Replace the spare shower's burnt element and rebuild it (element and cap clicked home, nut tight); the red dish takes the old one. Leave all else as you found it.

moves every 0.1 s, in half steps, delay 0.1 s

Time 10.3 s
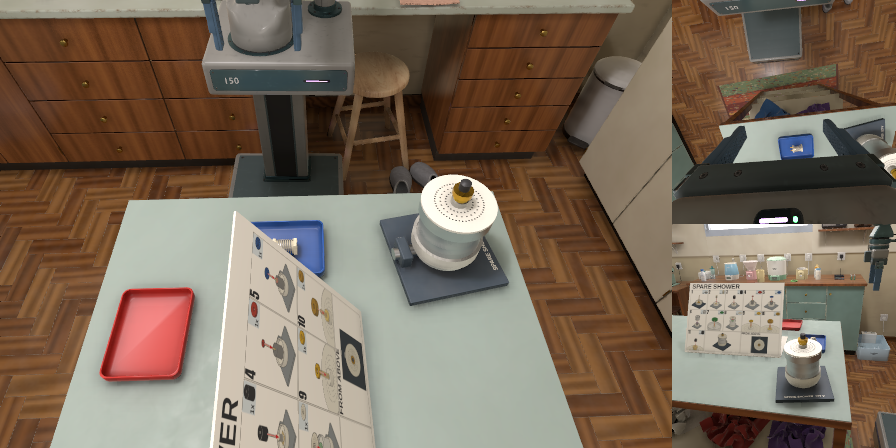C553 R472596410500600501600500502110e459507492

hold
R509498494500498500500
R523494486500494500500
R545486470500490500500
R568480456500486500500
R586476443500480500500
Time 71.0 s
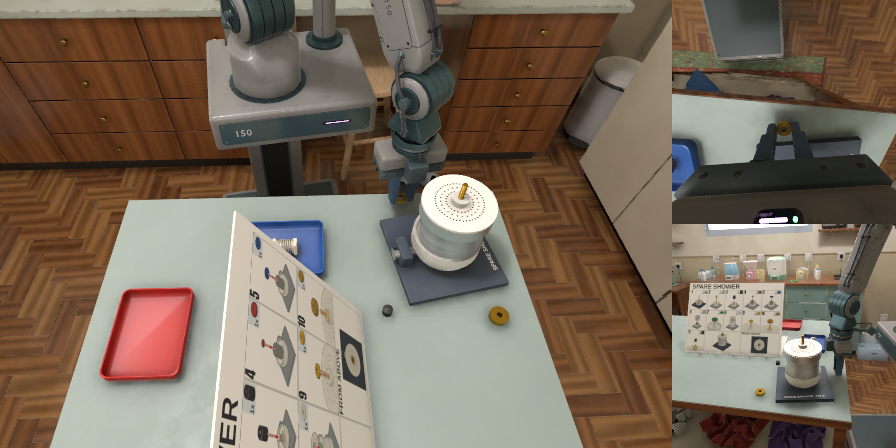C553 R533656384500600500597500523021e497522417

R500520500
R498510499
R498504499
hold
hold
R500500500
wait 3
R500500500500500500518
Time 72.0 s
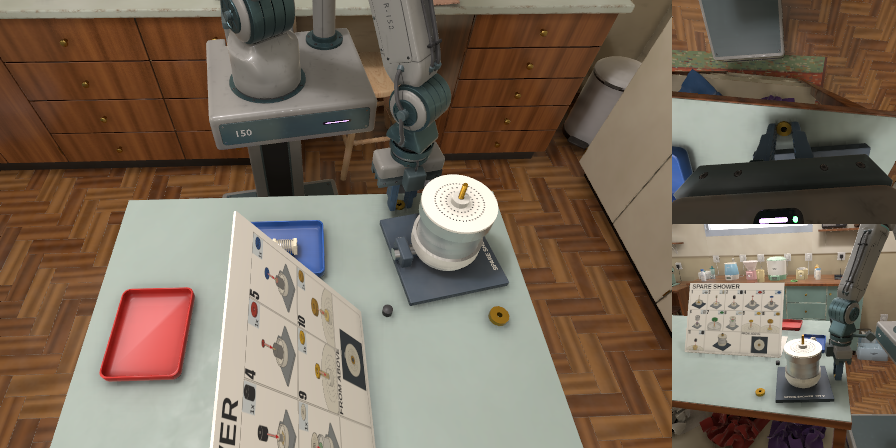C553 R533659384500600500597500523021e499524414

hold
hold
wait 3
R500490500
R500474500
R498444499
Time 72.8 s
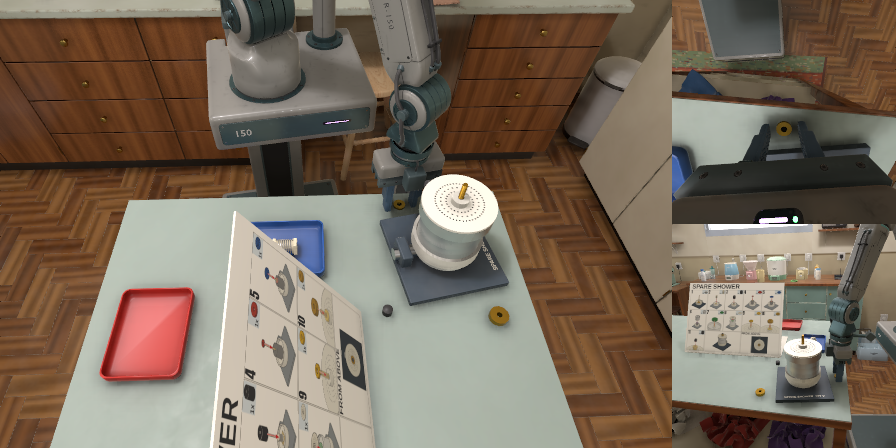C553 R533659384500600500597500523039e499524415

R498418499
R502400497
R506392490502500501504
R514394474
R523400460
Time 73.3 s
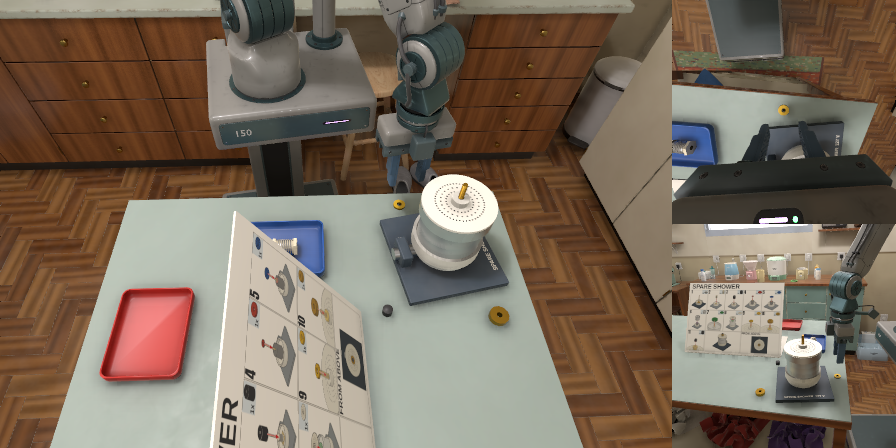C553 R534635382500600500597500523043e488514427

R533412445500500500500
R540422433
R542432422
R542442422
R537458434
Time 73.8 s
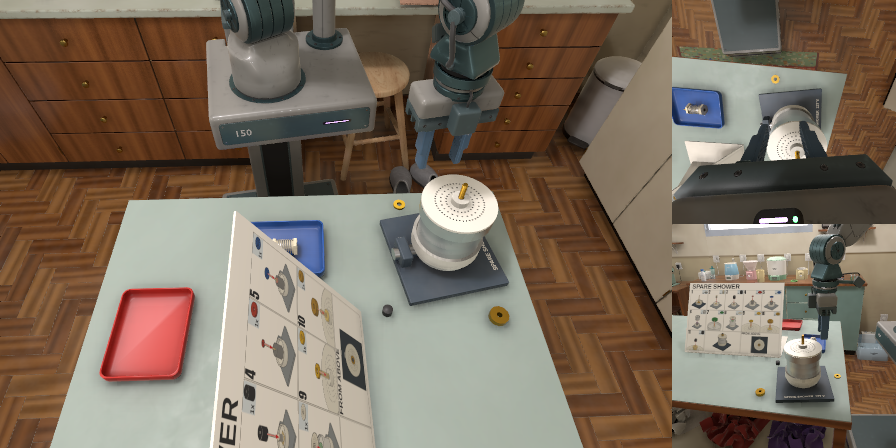C553 R542616368500600500597500523043e488515425

R529476450
R517498470
R508516484
R503516495
R501508498
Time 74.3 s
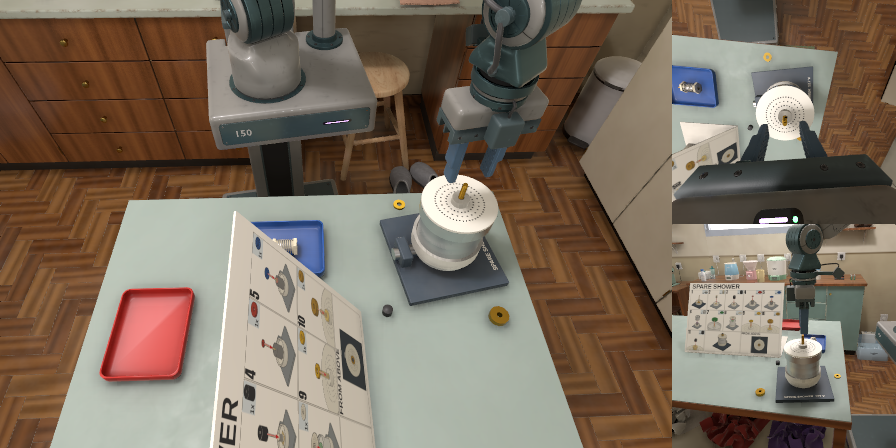C553 R548611357500600500597500523043e493520418

R500502500
hold
hold
R500512500
R500526500
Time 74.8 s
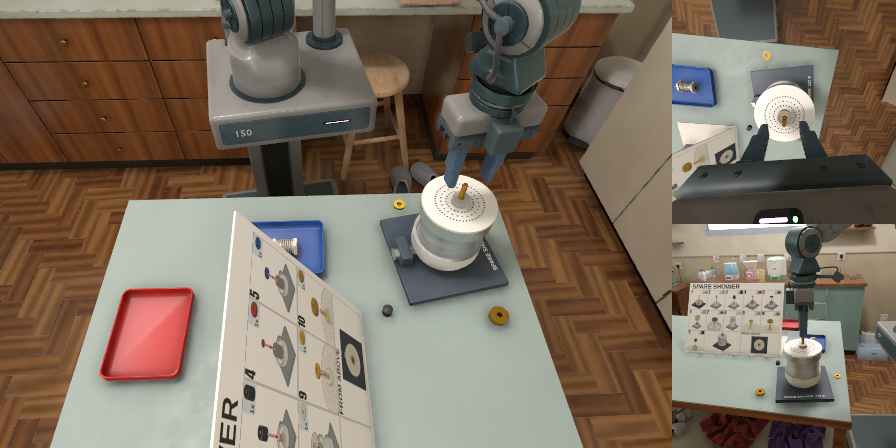C553 R548613357500600500597500523043e493520417

R500542500
R500548500
R500540500
R500528500
R500516500
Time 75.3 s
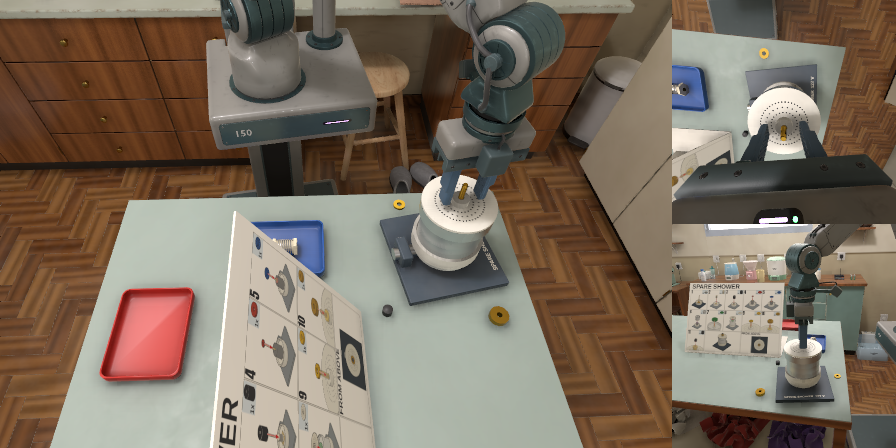C553 R549622357500600500597500523043e495522415

R498510499
hold
hold
R500498500500500500477
hold
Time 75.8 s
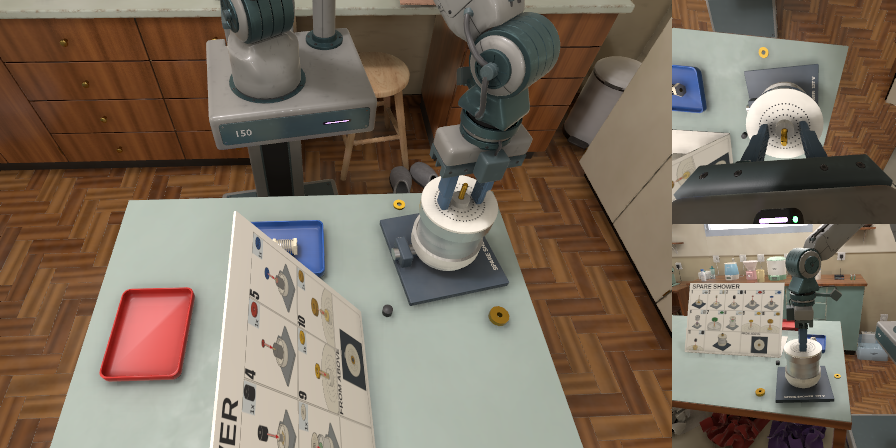C553 R548624357500600500597500523041e496523414

hold
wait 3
R499482502
R499464502
R499440502
R497428501
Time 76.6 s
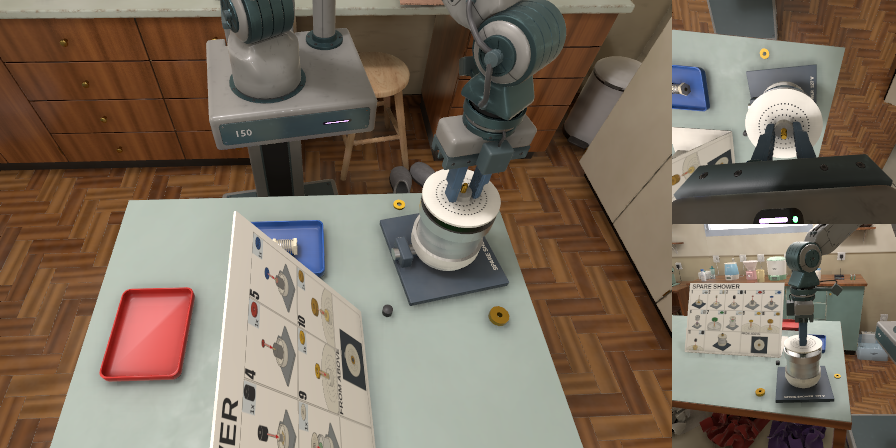C553 R548620357500600500597500523025e495522415

R487424501
R471436501
R445470501
R420506504
R402532504
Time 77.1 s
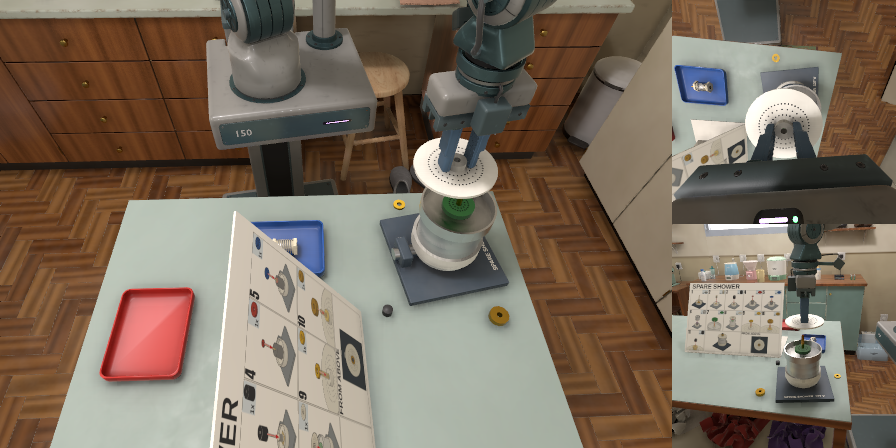C553 R541606357500600500597500523025e489517421

R398542504
R398546504
R397546506
R395546505
R395548505
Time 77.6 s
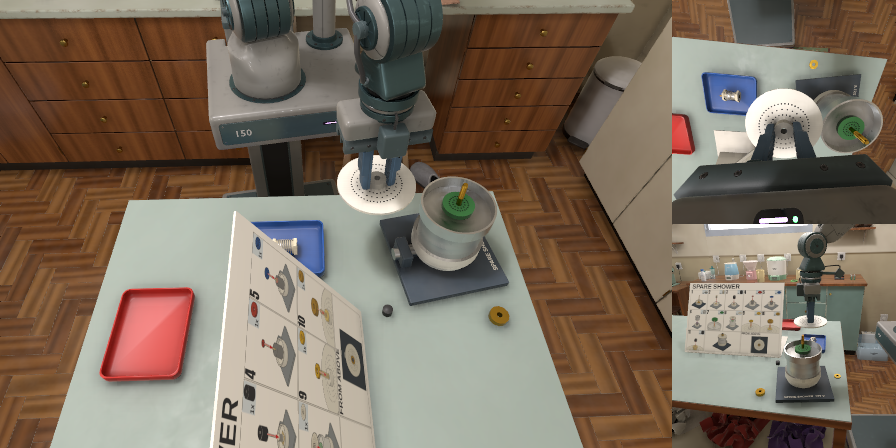C553 R515617358500600500597500523025e480513425

R396548503
R395546505
R395546505
R395546505
R396546503
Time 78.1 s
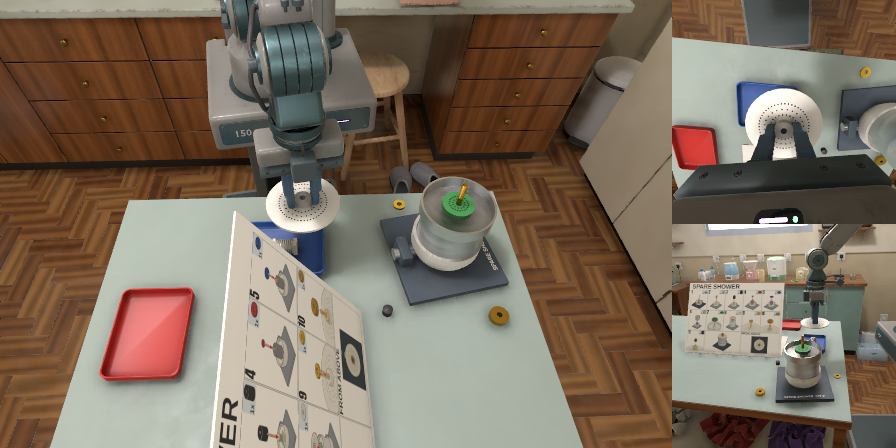C553 R485630359500600500597500523025e471513424

R398546504
R397546506
R395546505
R396546503
R399546502
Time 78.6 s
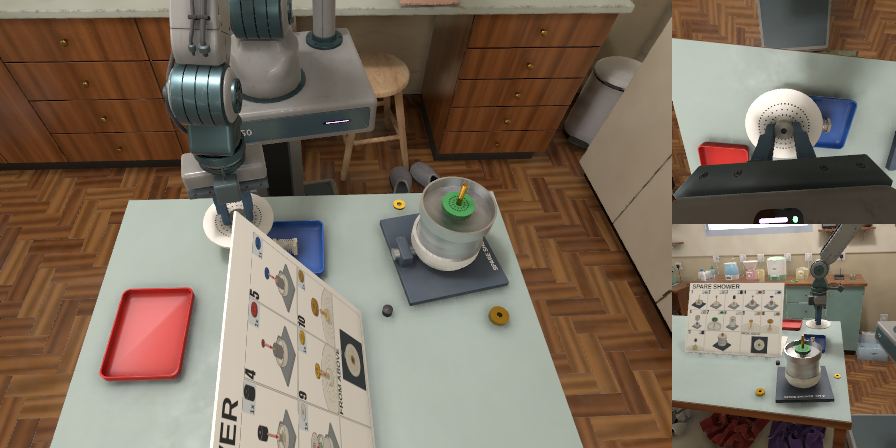C553 R461641359500600500597500523025e465515418

R412542504
R431540504
R457540501
R478542501
R491538499
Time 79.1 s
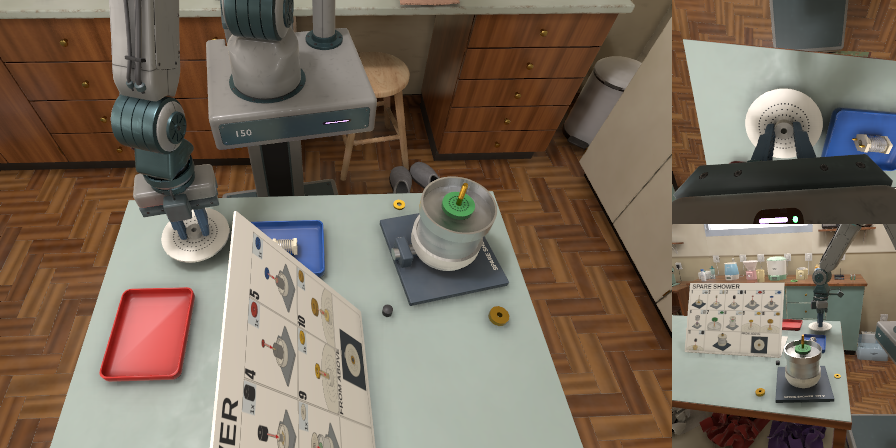C553 R444652360501600500597499522025e456520410

R497530501
R499520502
R502510501
R500504500
hold
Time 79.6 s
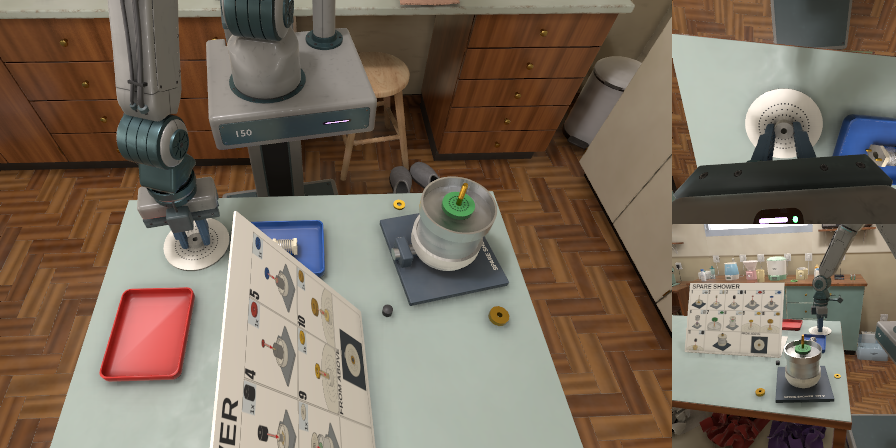C553 R443658360500600500597500523025e454523404

hold
R500500500
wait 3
R500500500500500500518
hold
hold
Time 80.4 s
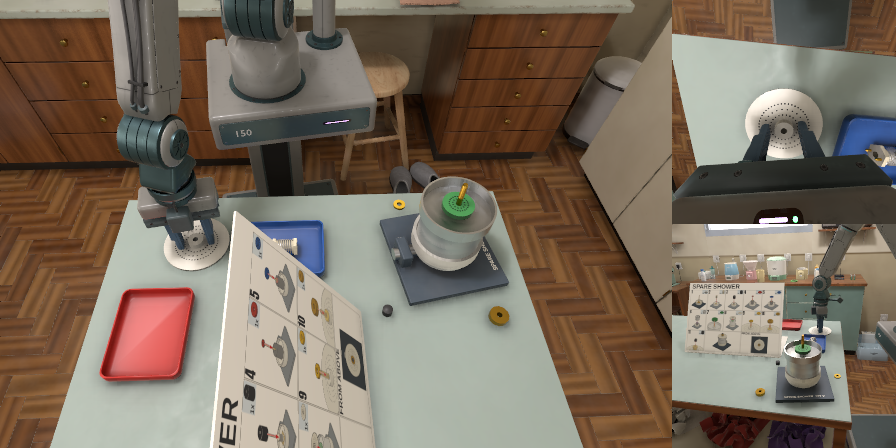C553 R443658360500600500597500523043e454523404

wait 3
R500484500
R503466499500500500522
R519448500
R543438499
R573440497
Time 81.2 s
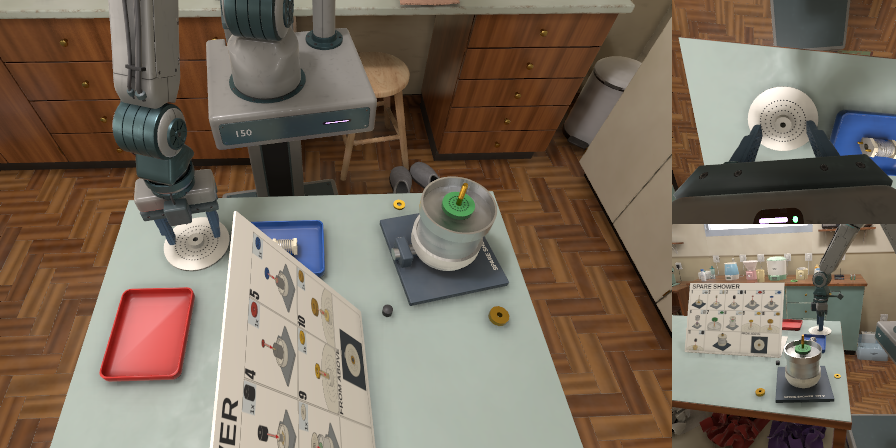C553 R445651360500600500597500522065e458519412

R594448498
R604454497
R606454496
R606454494
R605454495
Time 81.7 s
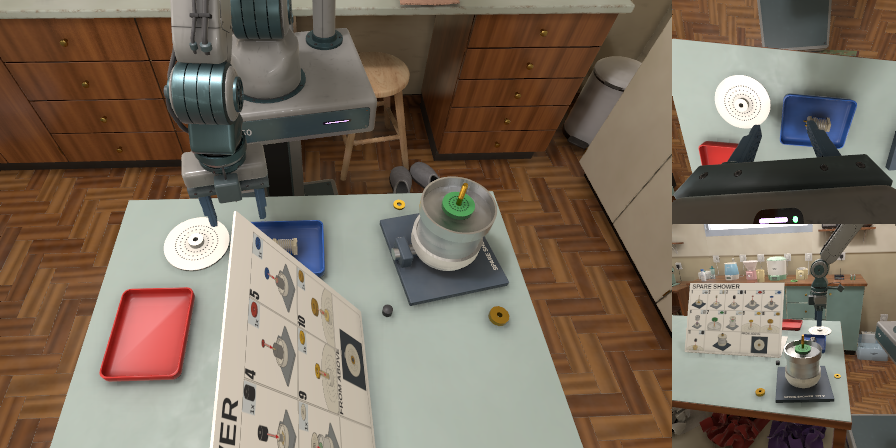C553 R470637359500600500597500523065e468514421

R605454495
R606454496
R606454496
R605454495
R605454495
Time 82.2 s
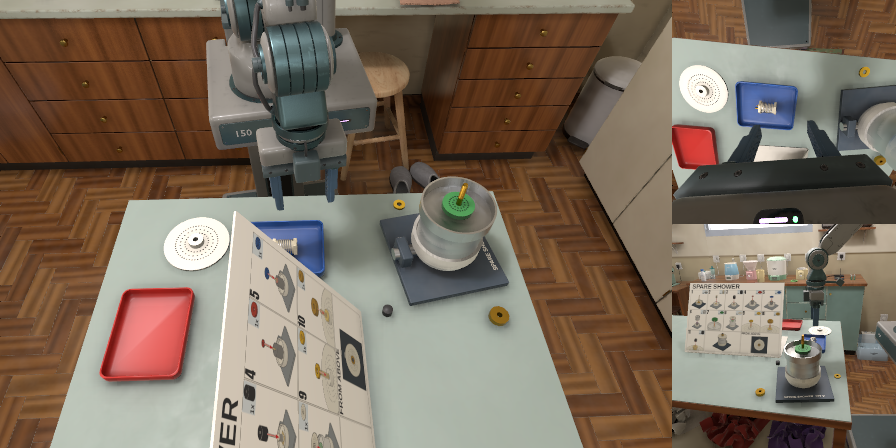C553 R494627358500600500597500523065e474513425

R605454495
R605454495
R605454495
R605454495
R605456495
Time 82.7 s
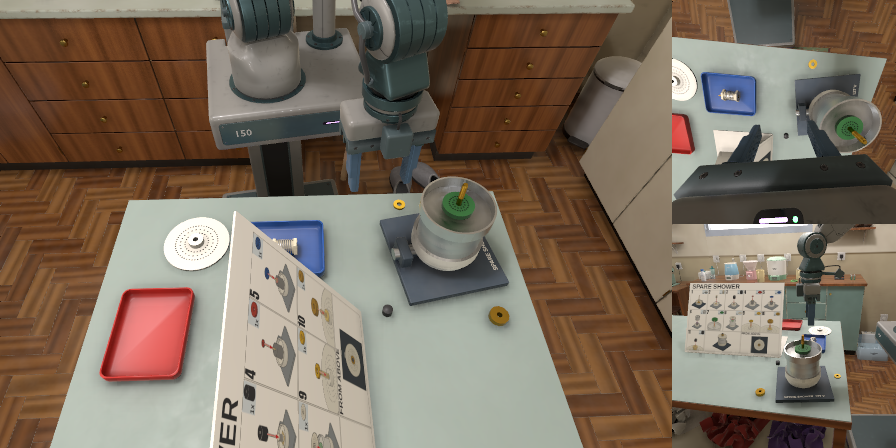C553 R521615358499600500597500523065e481514425

R599460497
R590468496
R570490497
R549516498
R527532498
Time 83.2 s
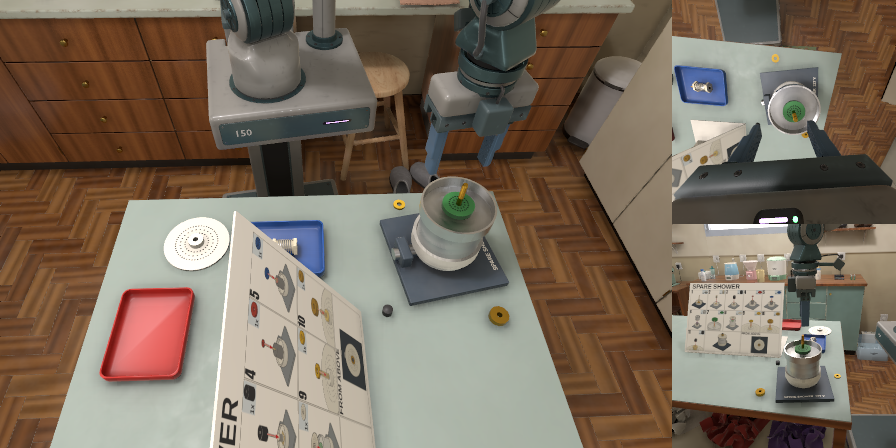C553 R546607357499600500597501523065e492519419

R513534499
R503524499
R500512500
hold
hold
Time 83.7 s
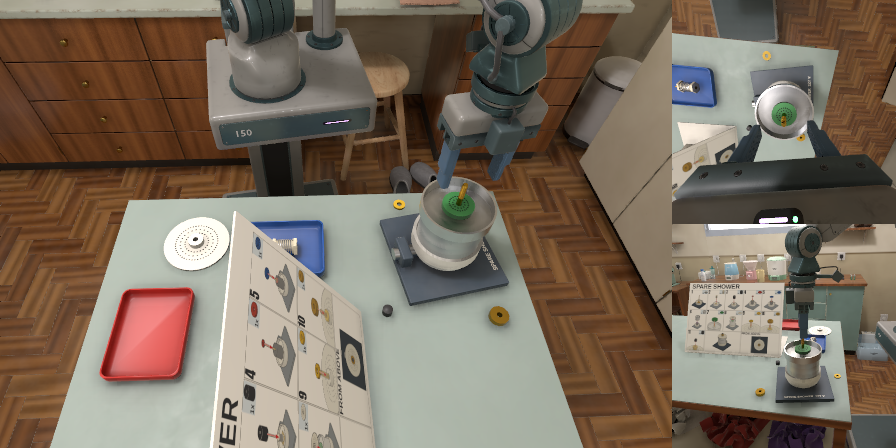C553 R549613357500600500597500523065e494520417

hold
R498516499
R498534499
R500554500
R500560500
R500552500
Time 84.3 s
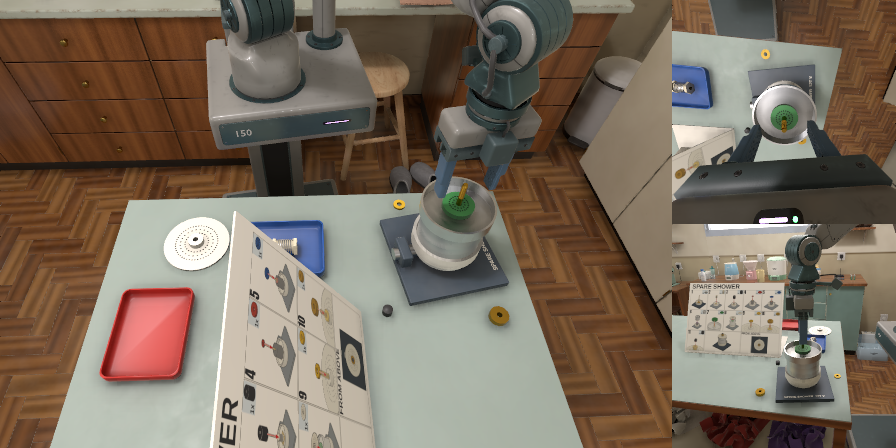C553 R548619357500600500597500523065e495522416

R500536500
R499520502
R500508500
hold
R500500500
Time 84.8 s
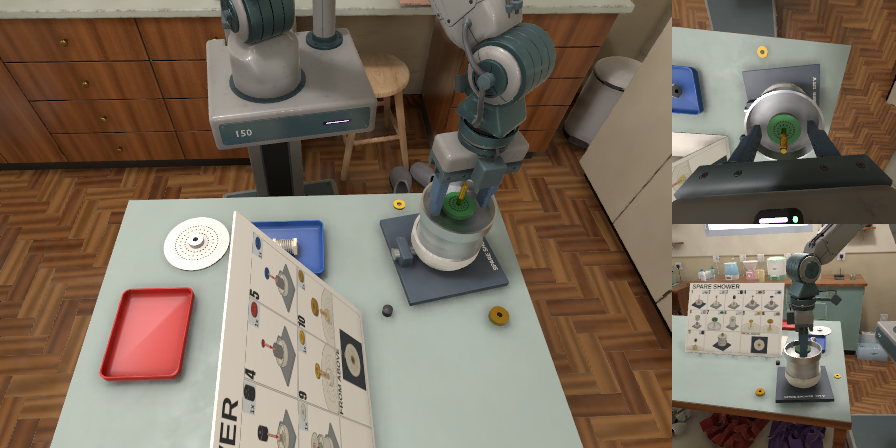C553 R548627357500600500597500523065e497524413

R499500502500500500478
hold
R500500500
hold
hold
hold
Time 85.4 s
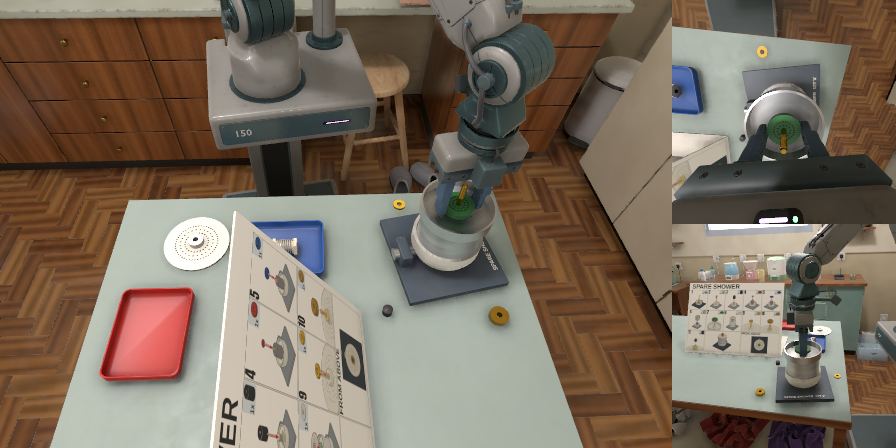C553 R549627357500600500597500523047e497524413

R500490500
R500476500
R500460500
R498448499
R497442501
R496442502
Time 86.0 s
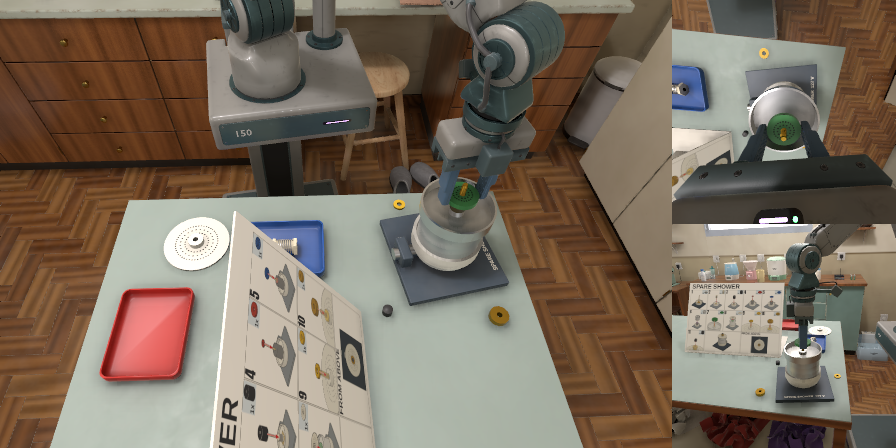C553 R549620357500600500597500523047e495522415

R490452508
R476468516
R454498532
R434526544
R421546554
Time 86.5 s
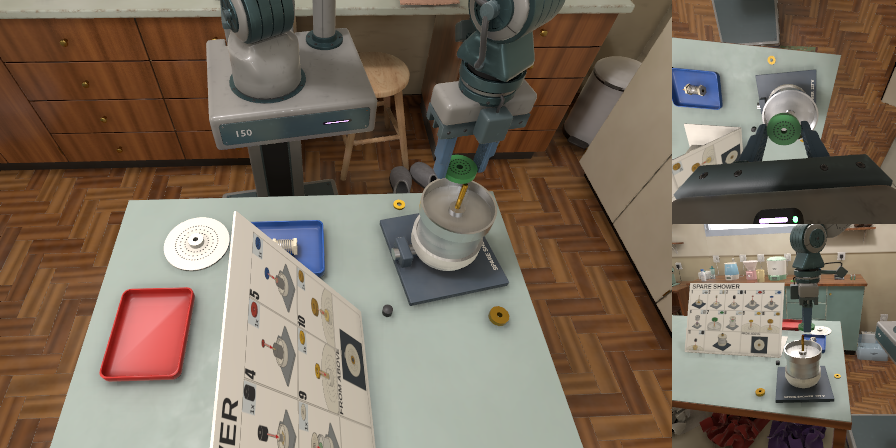C553 R544611360500600500597500523047e490517421

R417552556
R418560555
R426570550
R438586541
R451596533
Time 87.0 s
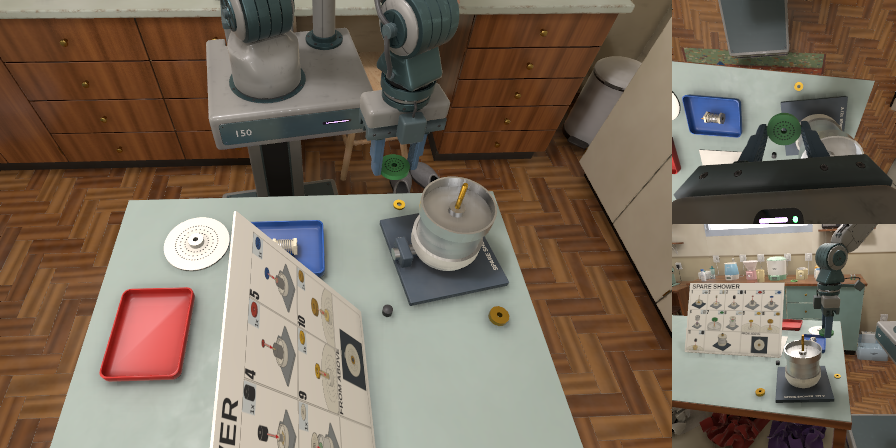C553 R523625373500600500597500523047e482512430

R467604522
R481606512
R491594504
R497574501
R499552502
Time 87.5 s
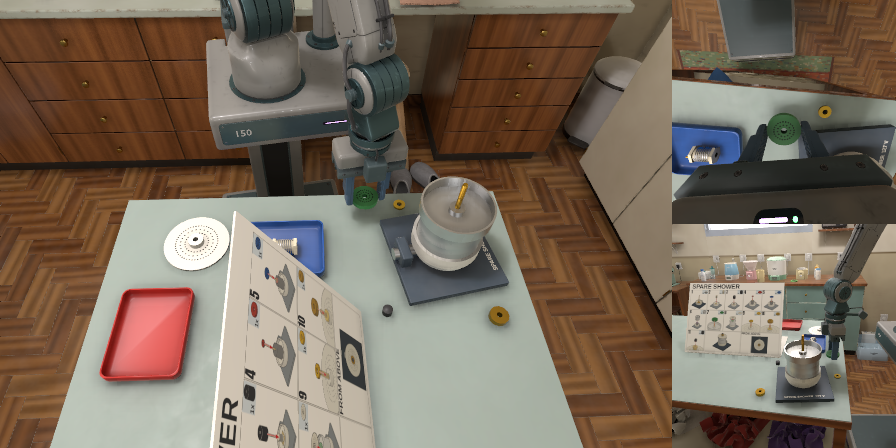C553 R516651379500600500597500523047e487518418

R500536500
R500520500
R501510498
hold
hold
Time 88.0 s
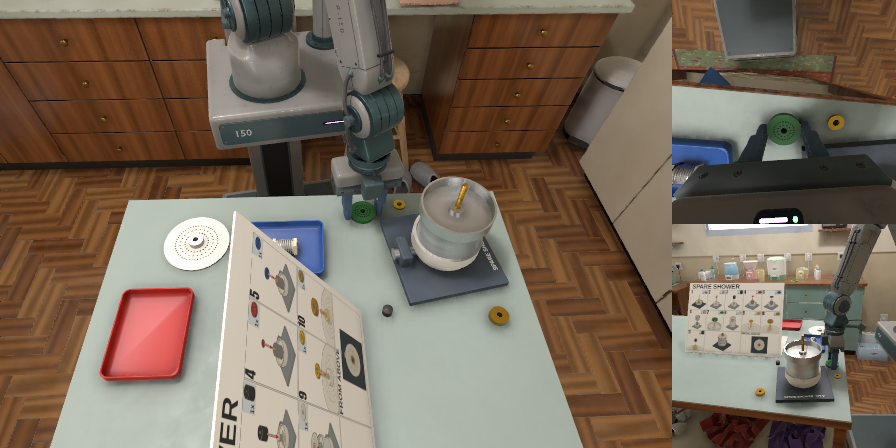C553 R515659379500600500597500523047e491522412

R500500500
hold
hold
hold
R500500500500500500518
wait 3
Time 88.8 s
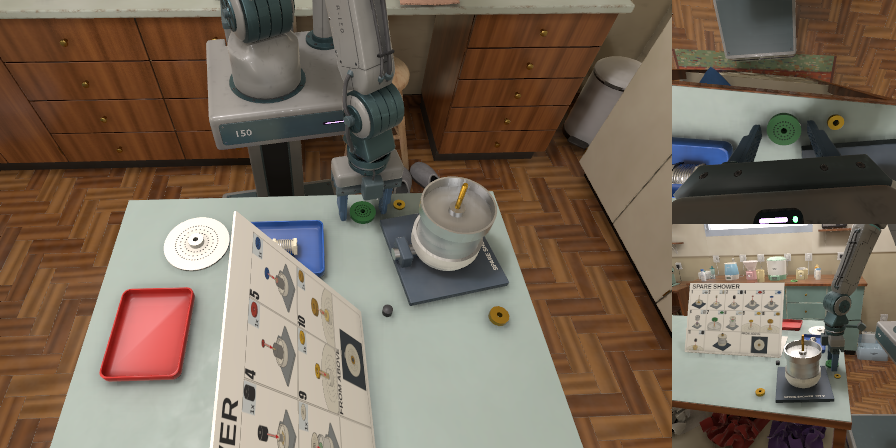C553 R515659379500600500597500523065e491522412

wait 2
R500486500
R500470500
R500442500
R500422500
R507406497
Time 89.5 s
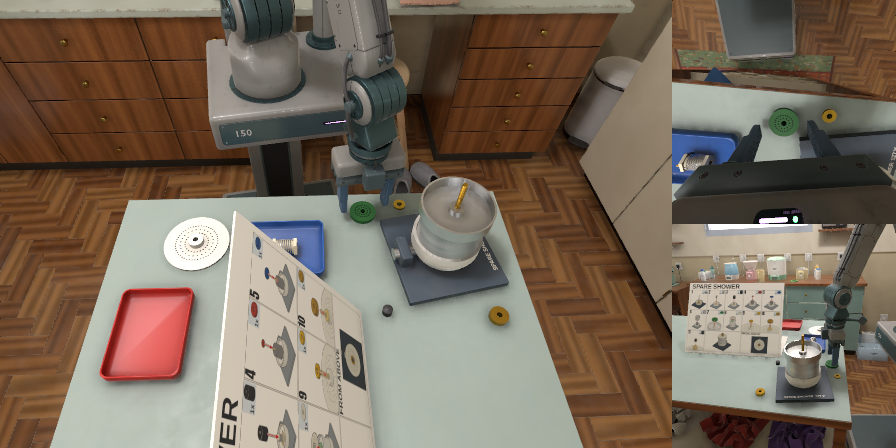C553 R516651379500600500597500523065e488519416

R515400491500500500476
R528402482
R538408474
R551420464
R563430457
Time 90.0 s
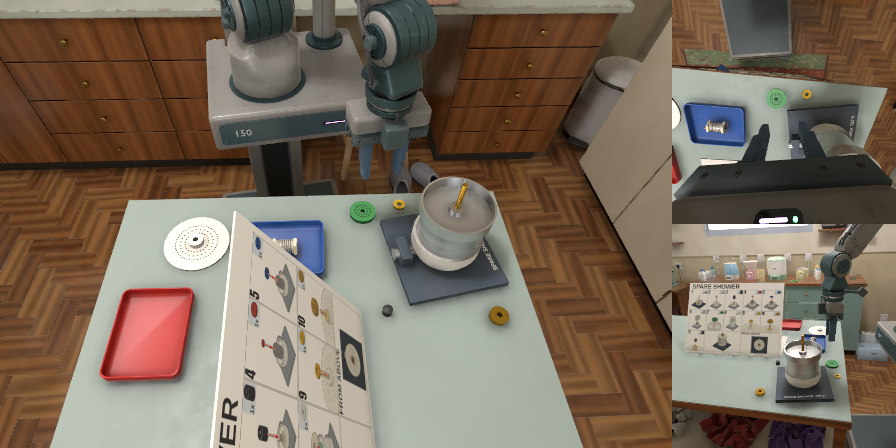C553 R522626374500600500597500523041e481512430

R570442452
R574448450
R574454450
R572460451
R558474461
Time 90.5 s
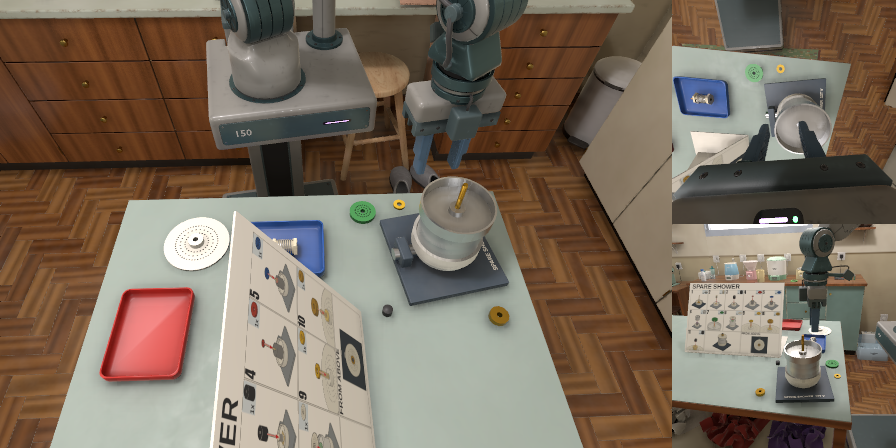C553 R542611361500600500597500523041e489517422

R543488470
R525506483
R513518491
R504516498
R501508498
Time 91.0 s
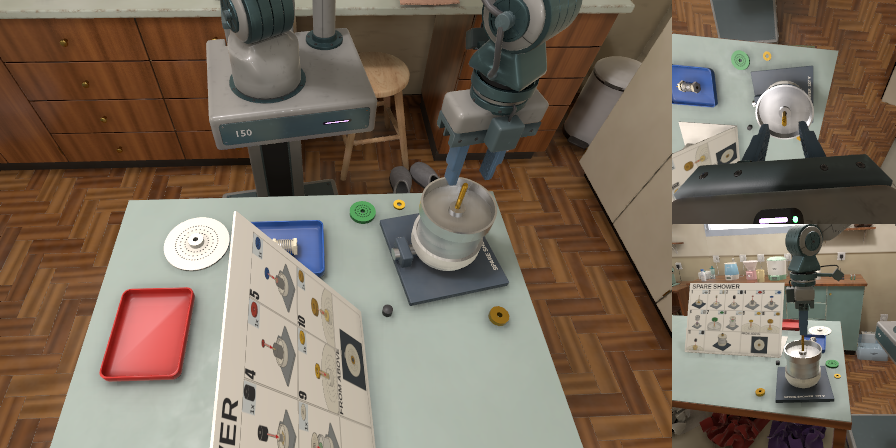C553 R548612357500600500597500523041e493520418

hold
hold
hold
R499512502
R500526500
R500542500
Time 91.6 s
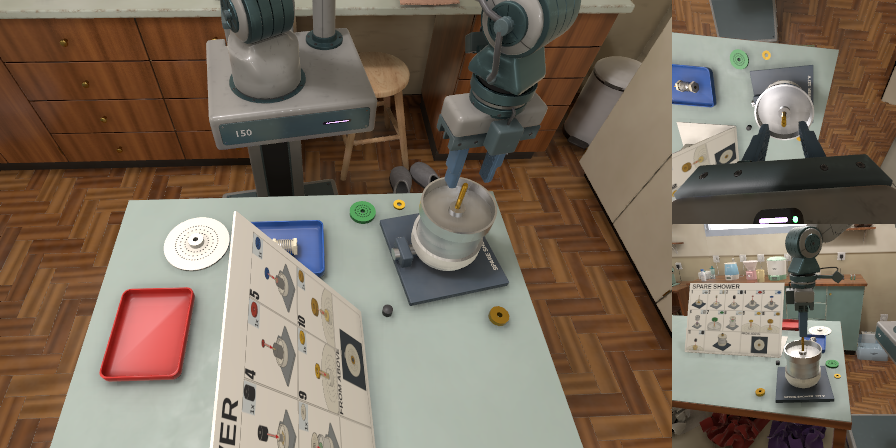C553 R548613357500600500597500523041e494520417

R500552500
R497554501
R498548499
R500538500
R500526500
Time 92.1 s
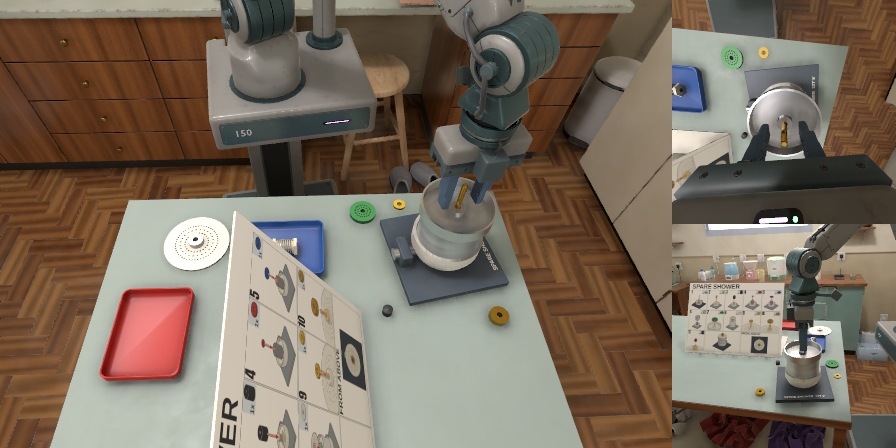C553 R548625357500600500597500523041e496523414

R500514500
R500508500
hold
hold
R500500500500500500460
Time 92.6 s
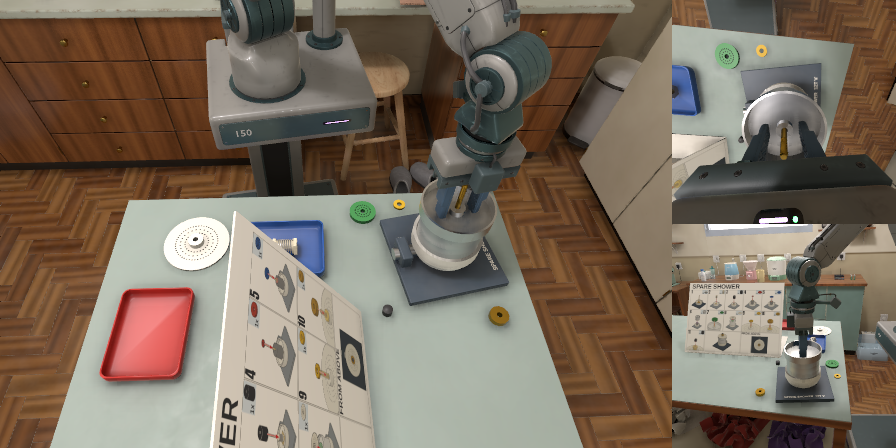C553 R548630357500600500597500523041e497524412

hold
hold
hold
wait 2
R500486500
R500468500
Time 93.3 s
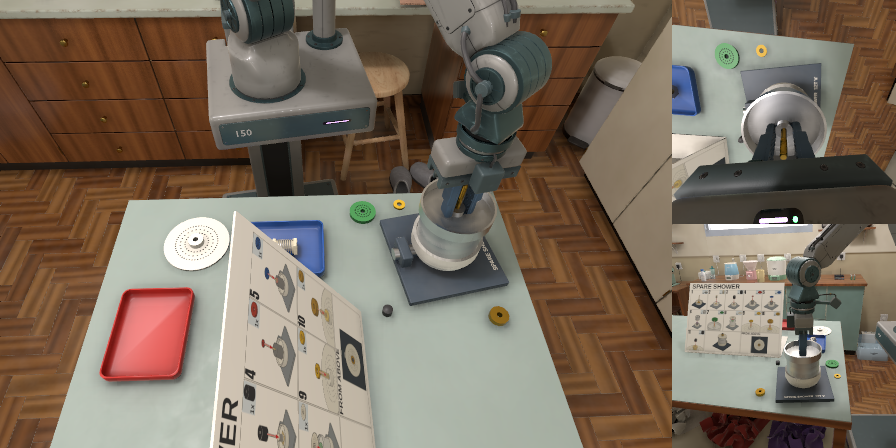C553 R548630357500600500597500523023e497524413

R500446500
R499432502
R500424500
R499424502
R498424499
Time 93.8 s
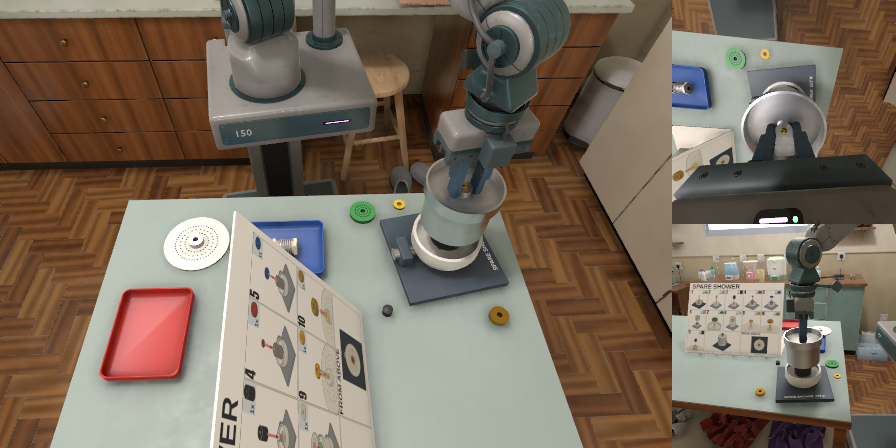C553 R549615357500600500597500523023e494520418

R498426499
R500426500
R500428500
R499438487
R497454467
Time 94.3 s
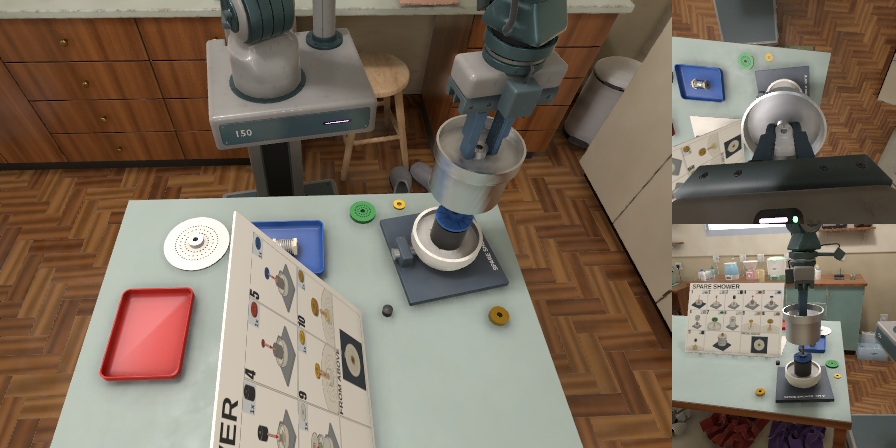C553 R548598357500600500597500523023e491518421

R496482438
R495506414
R495520400
R494524394
R494534397
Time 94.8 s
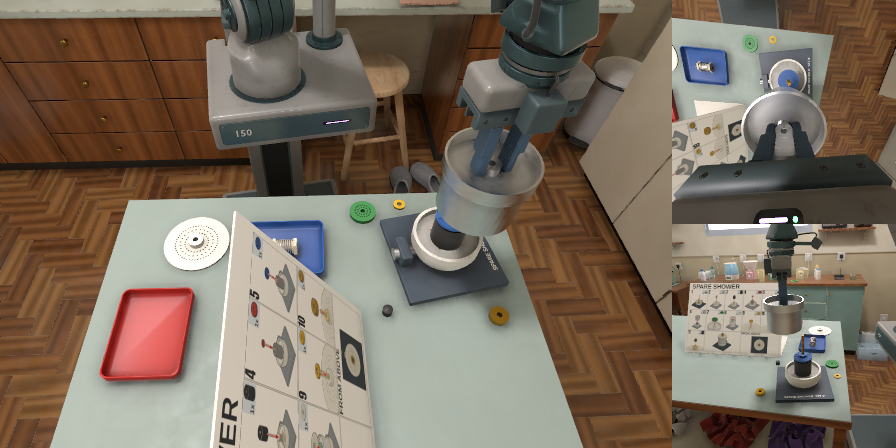C553 R548595337500600500597500523023e496528406

R494546404
R496566417
R497580434
R497594456
R499602476
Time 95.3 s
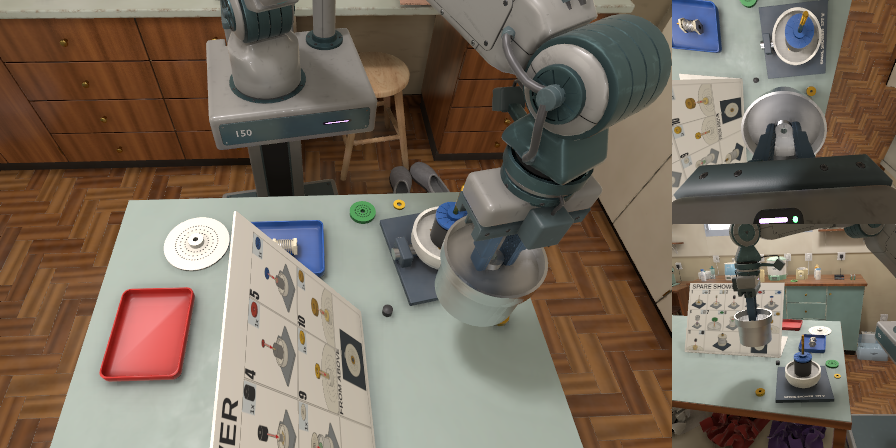C553 R547608317500600500597500522023e500542392

R499606490
R499602497
R500586500
R499568502
R499548502
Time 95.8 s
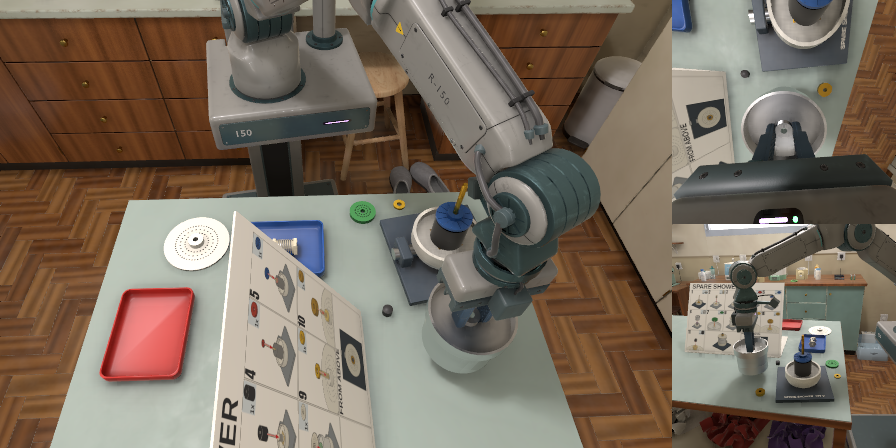C553 R546634314500600500597500522023e502550386

R499534502
R500518500
R500508500
R500502500
hold
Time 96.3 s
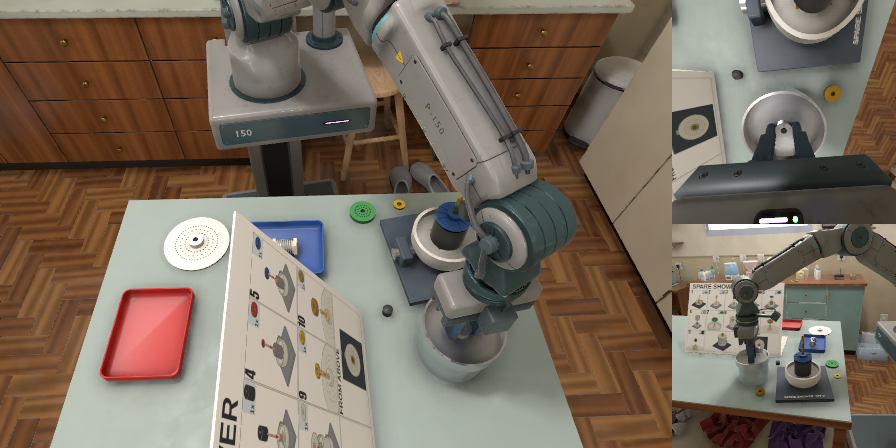C553 R546642314500600500597500522023e503553385

hold
R500500500
hold
hold
R500502500500500500518
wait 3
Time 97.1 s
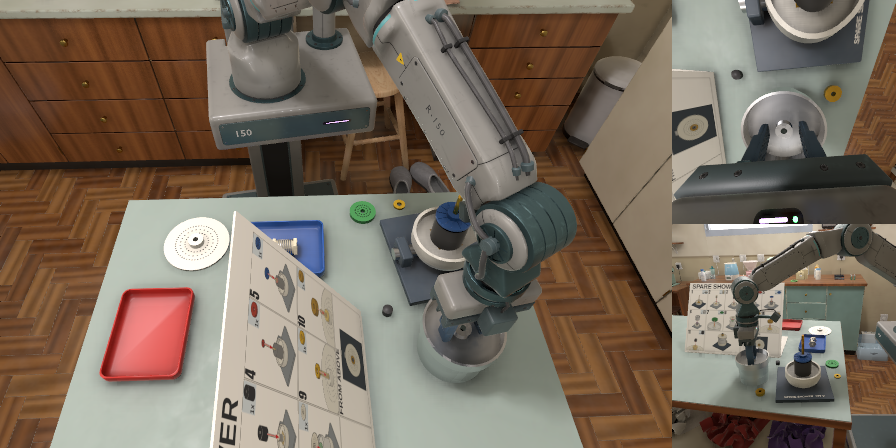C553 R546643314500600500597500522041e503553385

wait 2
R499492502
R499482502
R500470500
R501462503
R501444522
